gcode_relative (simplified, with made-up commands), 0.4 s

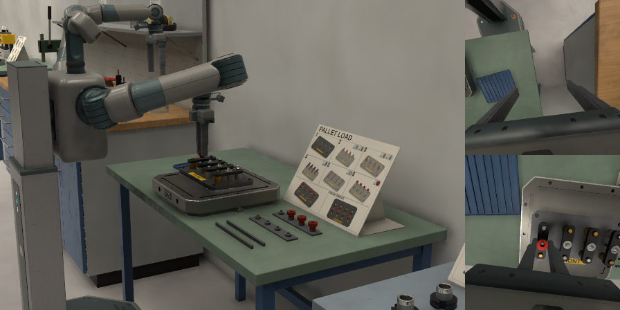R 475 -136 150, 0 0 -100, -4 -100 0, 28. L 540 469 393, 0 0 -100, 0 100 0, 128. Base. Camera -513 -2217 703, 46 86 -24, 88 -47 0

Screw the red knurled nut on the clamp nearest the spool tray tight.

T1 G91 G1 X-0.5 Y0.4 Z0.0 A-0.1 B-0.3 C-43.1 S0.0
